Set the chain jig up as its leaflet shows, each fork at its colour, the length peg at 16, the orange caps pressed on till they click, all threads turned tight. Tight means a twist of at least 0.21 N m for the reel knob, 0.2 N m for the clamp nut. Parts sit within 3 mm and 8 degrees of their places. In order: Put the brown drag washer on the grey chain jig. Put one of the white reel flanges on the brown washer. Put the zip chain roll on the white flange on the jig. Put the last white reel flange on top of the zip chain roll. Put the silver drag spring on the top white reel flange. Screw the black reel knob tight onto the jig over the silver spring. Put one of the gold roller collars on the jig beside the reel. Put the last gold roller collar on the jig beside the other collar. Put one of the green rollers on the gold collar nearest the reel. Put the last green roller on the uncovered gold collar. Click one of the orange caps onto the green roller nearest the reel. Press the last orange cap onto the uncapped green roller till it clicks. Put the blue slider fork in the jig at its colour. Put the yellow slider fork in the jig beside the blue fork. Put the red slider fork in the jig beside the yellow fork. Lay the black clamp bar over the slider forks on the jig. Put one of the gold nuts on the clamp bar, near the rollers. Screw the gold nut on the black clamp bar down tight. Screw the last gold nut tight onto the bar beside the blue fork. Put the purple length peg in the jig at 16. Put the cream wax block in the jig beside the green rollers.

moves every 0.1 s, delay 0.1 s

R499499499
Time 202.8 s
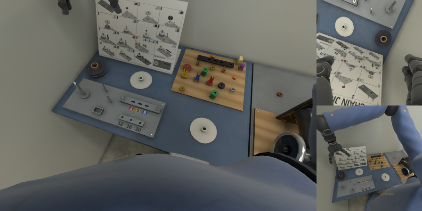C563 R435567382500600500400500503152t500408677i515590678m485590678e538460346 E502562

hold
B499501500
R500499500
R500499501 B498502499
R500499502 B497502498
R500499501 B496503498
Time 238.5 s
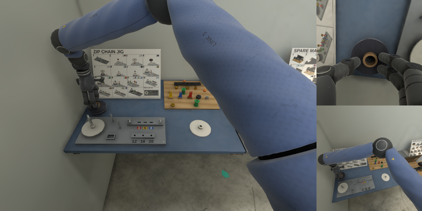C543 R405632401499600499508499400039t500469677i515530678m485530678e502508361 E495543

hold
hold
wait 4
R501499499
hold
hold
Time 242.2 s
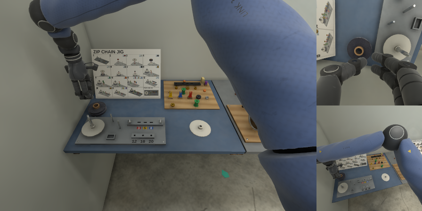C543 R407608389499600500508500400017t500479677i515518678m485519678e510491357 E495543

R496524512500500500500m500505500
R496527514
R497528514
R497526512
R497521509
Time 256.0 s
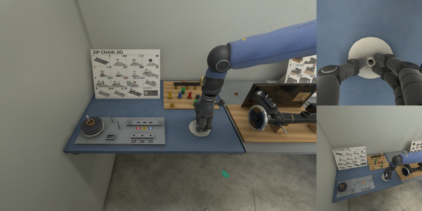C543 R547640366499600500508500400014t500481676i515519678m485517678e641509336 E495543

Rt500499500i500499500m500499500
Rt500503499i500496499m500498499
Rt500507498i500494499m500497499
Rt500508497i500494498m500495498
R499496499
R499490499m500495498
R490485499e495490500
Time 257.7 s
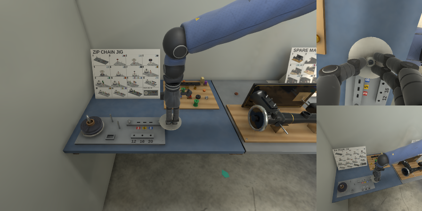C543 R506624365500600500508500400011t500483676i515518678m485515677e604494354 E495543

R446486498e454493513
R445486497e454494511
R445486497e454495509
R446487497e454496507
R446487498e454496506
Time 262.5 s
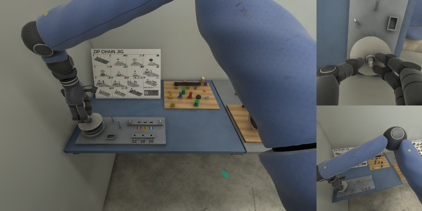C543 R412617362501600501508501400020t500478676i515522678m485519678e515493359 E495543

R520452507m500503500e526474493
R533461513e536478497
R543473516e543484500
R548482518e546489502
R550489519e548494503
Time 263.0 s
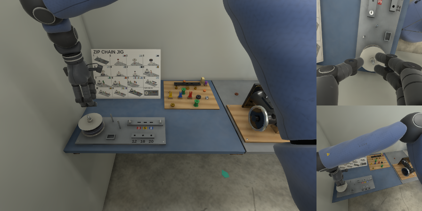C543 R425596367500600502508502400024t500476676i515522678m485522678e530479355 E495543

R551495519e547497503
R551500518e546500502
R550501519e545502501
R550504519499500500500e544504501
R551506519
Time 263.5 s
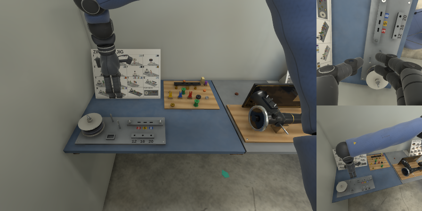C543 R451594377500600501508501400024t500476676i515522678m485522678e555477356 E495543

R550507518
R550508518
R549509518e539507496
R550511519e537507495
R549511518e537509495
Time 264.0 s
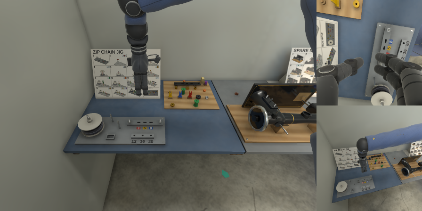C543 R478598387499600500508500400024t500476676i515522678m485522678e578480355 E495543

R549512518e537511496
R549513518e535512495
R549514518e534512494
R549514518e533513494
R549514518e532513494
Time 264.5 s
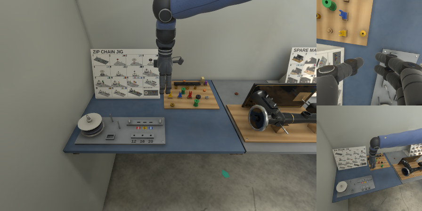C543 R504605398499600500509500400024t500476676i515522678m485522678e598485351 E495543

R549515517e530513493
R548516517e529514493
R548517518e527515493
R548517518e525515494
R548518517500500499500e524516494
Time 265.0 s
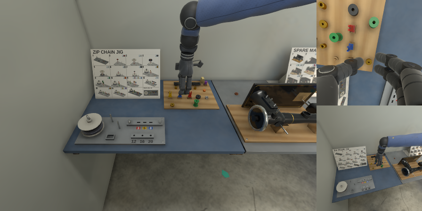C543 R529614408499600500509500400024t500476676i515522678m485522678e614492347 E495543

R548517517e523516494
R547519517e525525496
R547519518e528531496
R546521517500500500500
R543521515
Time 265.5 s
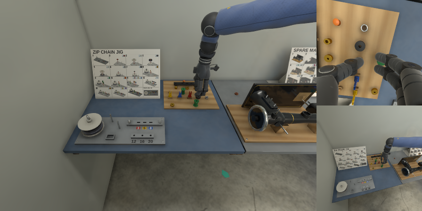C543 R555625417499600500509500400024t500476676i515522678m485522678e627502343 E495543

R533518511
R523513508
R510507504
hold
R499498499
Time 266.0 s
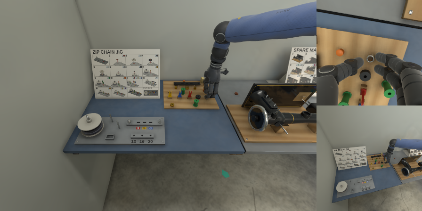C543 R570634423499600499509499400024t500476676i515522678m485522678e633509342 E495543

hold
hold
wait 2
R498498499
hold
hold
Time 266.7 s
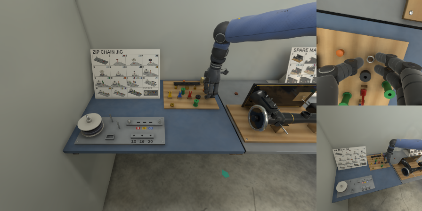C543 R570634423499600500509500400024t500476676i515522678m485522678e633509342 E495543

hold
R499505499t500501500i500499500
R499511499t500504498i500497499m500497499e501513504
R499511499t500500501i500500501m500500501e503517504
R500507499t500499501i500501501m500500501e504517503
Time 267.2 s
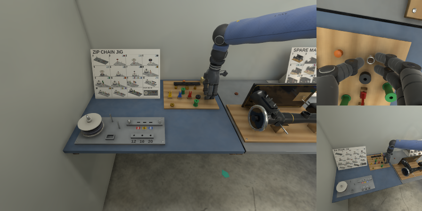C543 R570637423499600500509500400020t500478675i515521677m485521677e633511343 E495543

R500503499e503512502
hold
hold
Rt500504500i500495500m500495500
Rt500505500i500494500
Rt500505500m500494500
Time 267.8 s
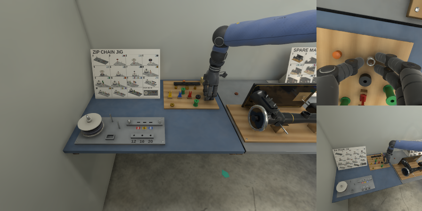C543 R570638423499600500509500400021t500477677i515522678m485521678e635515343 E495543

Rt500505500i500494500m500494500
Rt500505500i500494500m500494500
Rt500501499i500499499m500499499
Rt500504498i500497498m500497498
Rt500507497i500496498m500495498
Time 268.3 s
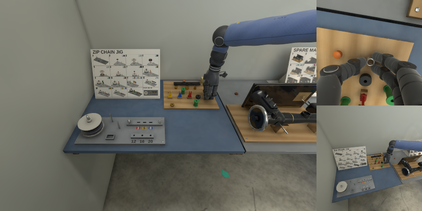C543 R570638424499600500509500400011t500482677i515515679m485515679e635515343 E495543

R499498498
R498492498t500506498m500496499
R494484497i500495498
R482476493m500496498
R468473487
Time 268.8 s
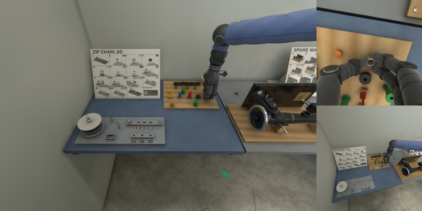C543 R569635423499600500509500400009t500483676i515515678m485514678e635514342 E495543

R457474483e484487507
R451478480e479486510
R447482480499500500500
R446484480
R446487479
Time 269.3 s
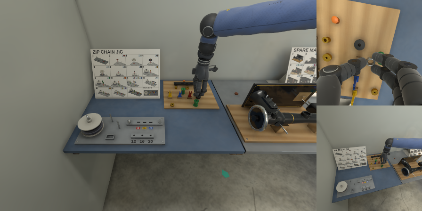C543 R548624415499600500509500400009t500483676i515515678m485514678e627506346 E495543

R446487479e472493514
R446488479e470492514
R446489478e468494515
R446490478e468496515
R446491478e462486512
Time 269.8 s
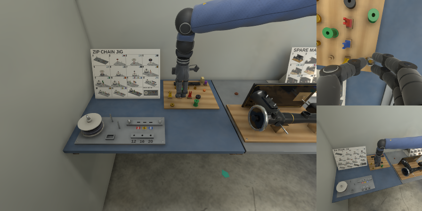C543 R520618404500600500508500400009t500483676i515515678m485514678e611502353 E495543

R445491479499500501500e457479509
R445491479e457484509
R445493478e460494511
R446493478e460498511
R446493479e459499510
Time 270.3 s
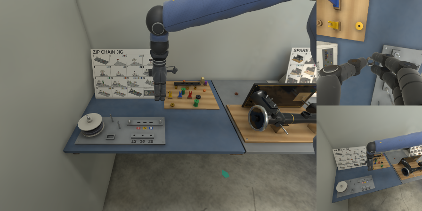C543 R492615393500600499508499400009t500483676i515515678m485514678e590494359 E495543

R446493479e457500509
R445494478499500500500e456501509
R445494478e455502508
R445495478e455501506
R446495478e454500503
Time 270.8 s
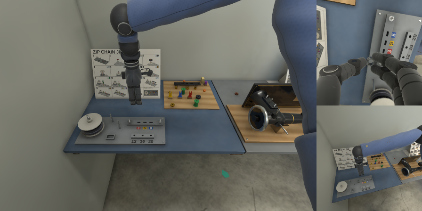C543 R464612383500600498508498400009t500483676i515515678m485514678e566492363 E495543

R446495478
R445495478
R445496479
R445497479e452504497
R446497479e452503495
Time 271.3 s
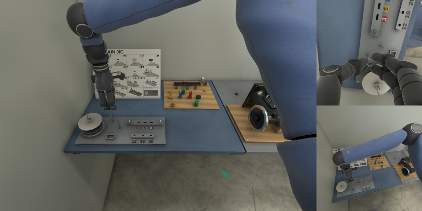C543 R436610372500600497508497400009t500483676i515515678m485514678e540492364 E495543

R448498479500500501500e453505494
R458500482e461505494
R470501487
R484500493
hold
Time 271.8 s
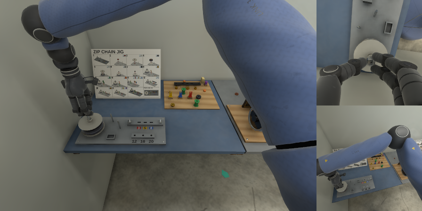C543 R413610363500600497508497400009t500483676i515515678m485514678e519493360 E495543

hold
hold
hold
hold
hold
R500500499
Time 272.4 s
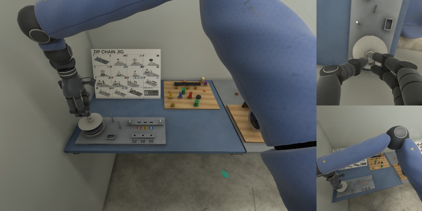C543 R412610362499600497508497400009t500483676i515515678m485514678e518494360 E495543

hold
hold
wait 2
R499500498501500499500
hold
R499501498501500500500
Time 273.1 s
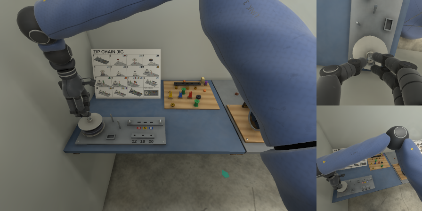C543 R412611362500600498508498400009t500483676i515515678m485514678e517494360 E495543

R500503499501500500500
R500506499
R500511499
R500514499
R500513499
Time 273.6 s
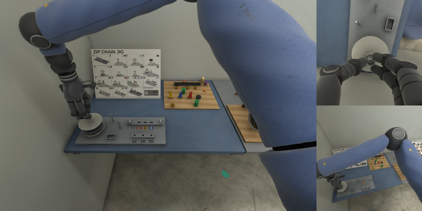C543 R412615362500600499508499400009t500483676i515515678m485514678e516495361 E495543

R499509499
R499504499
R500501499
hold
hold
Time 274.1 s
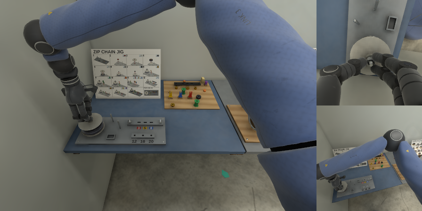C543 R412618362500600499508499400009t500483676i515515678m485514678e516498362 E495543

Rt500504498i500497499m500498499
R500498499t500501500i500499500m500499500
R500497499t500499500i500501500m500501500
R500495499t500498500i500502500m500502500
R499485499t500497500i500503500m500504500
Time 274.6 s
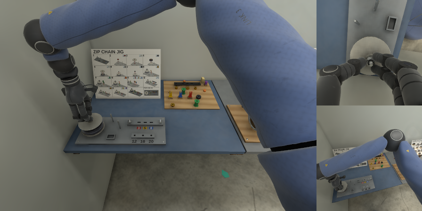C543 R412618362500600499508499400011t500482677i515516678m485515678e516498362 E495543

R502473500t500496500i500505500m500505500
R513463505t500489500i500511500m500512500
R527462511500499500500t500491500m500510500e528466490
R540470516500498500500e536461488
R548479519500497500500e543472493
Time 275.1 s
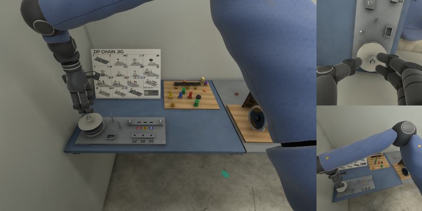C543 R420603366500600499509499400032t500472677i515527678m485526678e523488359 E495543

R551487521e547487500
R552492523499498500500e548494502
R552495523500497499500
R552497521500497499500
R551499520500497499500
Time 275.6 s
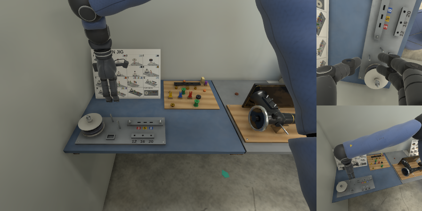C543 R444598376499600499514499401035t500471677i515528678m485528678e548479357 E495543

R552501521500497499500
R552502522e542500496
R552503522500498500500e541501495
R551503521500497500500
R551504521501497499500
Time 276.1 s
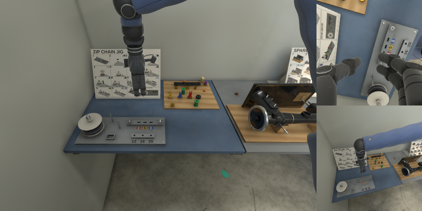C543 R474599389499600499519499402035t500471677i515528678m485528678e571479355 E495543

R551506521501497499500
R551507521e540514497
R551509521500498499500
R551510521500497499500
R550510521501497500500
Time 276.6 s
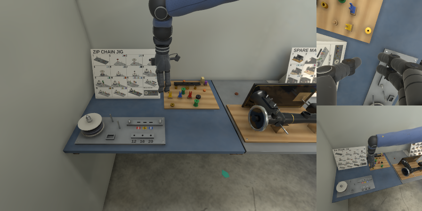C543 R501604400499600499524499403035t500471677i515528678m485528678e592484353 E495543

R550511520501498500500e530510493
R550512520501498499500e527509493
R549513521501497499500e526511494
R550516520e526513494
R550518520500498500500e524514495
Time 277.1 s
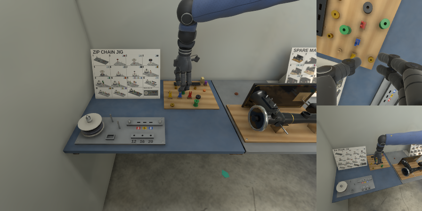C543 R527611412499600500529500404035t500471677i515528678m485528678e608489348 E495543

R548520519500497499500e523519497
R546523519501497499500e523525499
R542529517501498499500e522529501
R537531515501498500500e522537503
R526530510e516534505
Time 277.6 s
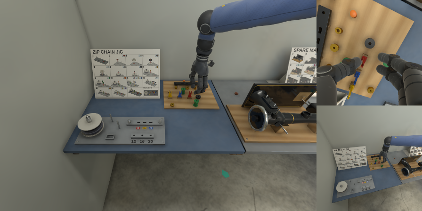C543 R552624422499600499533500405035t500471677i515528678m485528678e621499346 E495543

R514525505e508525505
R503513501
hold
hold
R500498499
